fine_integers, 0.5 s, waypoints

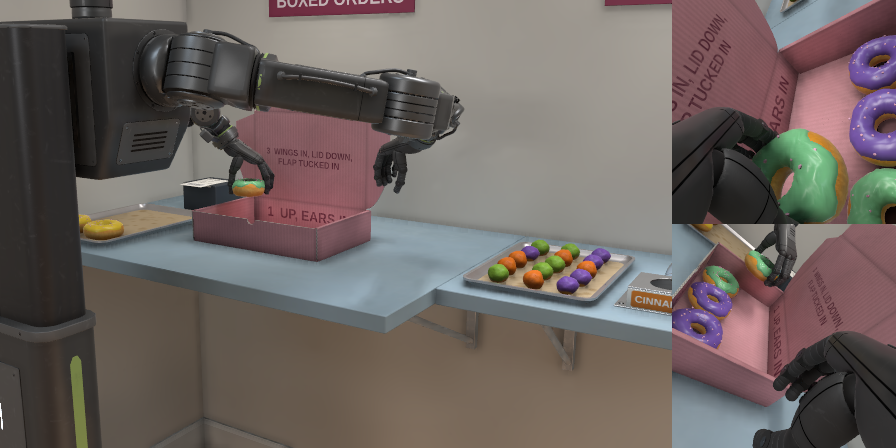R 566 -252 1004, 6 16 -98, 31 93 17, 34, tips 13 16 104, 18 63 106, 3 63 105, -11 63 102, -23 65 92. L 555 109 959, -1 0 -100, -61 79 1, 67, tips 13 2 104, 18 -78 105, 4 -78 105, -10 -74 102, -23 -73 91. Base. Camera -760 -1003 1262, 81 54 -22, 55 -83 0
56597,-25152,100390,4958,30590,2676,3431,1281,1579,10412,1789,6266,10572,304,6275,10542,-1057,6321,10205,-2320,6509,9180,55469,10867,95933,10182,-29683,-92,6683,1303,153,10420,1774,-7780,10526,360,-7800,10522,-1046,-7379,10210,-2288,-7349,9144,0,0,0

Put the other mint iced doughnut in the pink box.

56606,-25204,100400,4957,30594,2685,3426,1257,1511,10437,1715,6327,10573,301,6281,10539,-1039,6266,10200,-2312,6515,9177,58146,-2402,95633,9854,-29843,-30,5185,1273,-404,10485,1779,-7562,10519,359,-7706,10520,-1034,-7186,10209,-2297,-7351,9143,-12,-4,0
